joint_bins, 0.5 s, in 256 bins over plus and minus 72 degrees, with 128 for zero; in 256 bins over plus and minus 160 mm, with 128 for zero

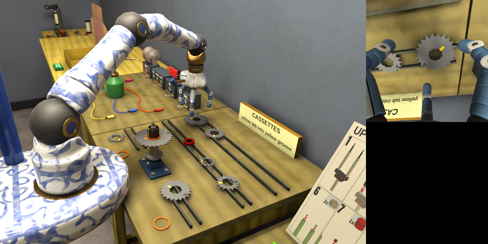R joints -33 54 -12 60 10 67 -30, 596 275 87, 0 0 -100, 61 79 0, 110, tips 0 -63 147, 55 31 146, -55 32 147. Torso joints 580. Base. Camera 33 -703 603, 41 79 -46, 89 -46 2

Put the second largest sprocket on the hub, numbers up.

130 143 130 106 127 135 125 199 128 128 128 128 128 128 128 128 128 128 128 128 128
